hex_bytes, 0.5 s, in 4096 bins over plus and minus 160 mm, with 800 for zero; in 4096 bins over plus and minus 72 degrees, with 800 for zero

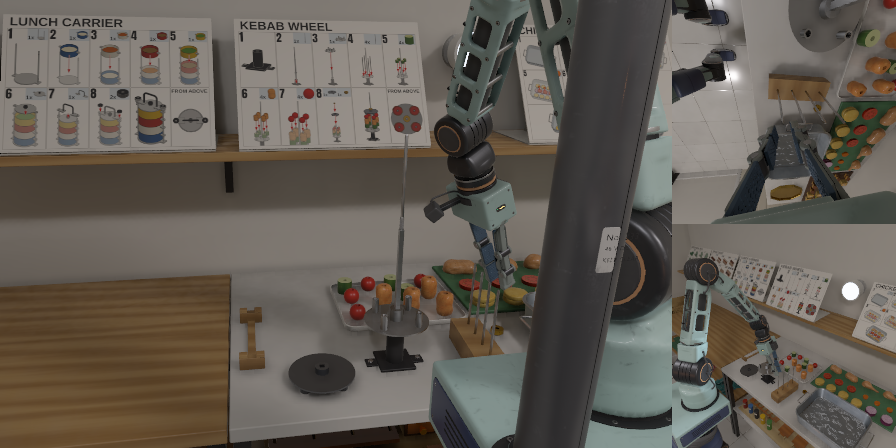R 291 390 885, 34 92 17, -44 0 90, 24. Base. Camera 603, 0 32 95, 100 -1 0

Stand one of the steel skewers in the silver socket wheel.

8F080AA7980180F7FFD3C800800800
